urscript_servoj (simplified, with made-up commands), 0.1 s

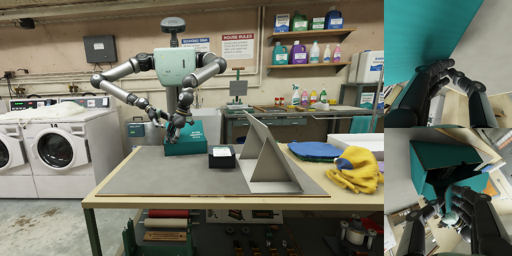R joints 52 60 -101 124 8 -22 -5, 472 -64 975, 56 66 -50, -52 75 41, 12, tips 0 -15 145, 23 16 147, 0 14 147, -23 12 145. L joints 80 9 -104 58 -54 14 -15, 622 -33 922, 0 -38 -93, 92 36 -15, 0, tips 0 9 145, 23 3 143, 0 -6 147, -23 -2 146. Torso joints 855. Base. Camera 1586 33 1222, -97 4 -24, 6 100 -4
right: servoj([0.9108, 1.0498, -1.7547, 2.1606, 0.1326, -0.3835, -0.0902])
right: rq_move(230)
right: set_thumb([0.000, -0.015, 0.145])
right: set_index([0.023, 0.016, 0.147])
right: set_middle([0.000, 0.014, 0.147])
right: set_ring([-0.023, 0.012, 0.145])
left: servoj([1.3944, 0.1548, -1.8102, 1.0093, -0.9502, 0.2359, -0.2656])
left: rq_move(255)
left: set_thumb([0.000, 0.009, 0.145])
left: set_index([0.023, 0.003, 0.143])
left: set_middle([0.000, -0.006, 0.147])
left: set_ring([-0.023, -0.002, 0.146])
set_torso([0.855])
set_base([0.000, 0.000, 0.0000])

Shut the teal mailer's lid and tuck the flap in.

right: servoj([0.8466, 0.9847, -1.7934, 2.1957, 0.3650, -0.6098, -0.2976])
right: rq_move(177)
right: set_thumb([0.000, -0.031, 0.144])
right: set_index([0.023, 0.029, 0.146])
right: set_middle([0.000, 0.029, 0.146])
right: set_ring([-0.023, 0.029, 0.146])
left: servoj([1.3925, 0.1576, -1.8092, 1.0162, -0.9502, 0.2324, -0.2627])
left: rq_move(254)
left: set_thumb([0.000, 0.006, 0.143])
left: set_index([0.023, -0.002, 0.146])
left: set_middle([0.000, -0.002, 0.146])
set_torso([0.853])
set_base([0.000, 0.000, 0.0003])
